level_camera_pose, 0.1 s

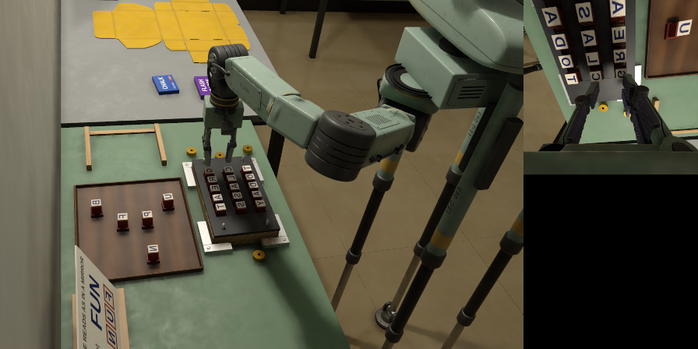R 5 787 1009, 0 100 -1, -99 0 -16, 38. Base. Camera 879, 9 63 77, 99 -14 0
R501697502500600499401500484038 B500500500

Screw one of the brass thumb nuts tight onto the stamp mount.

R493700515500600500400500493038
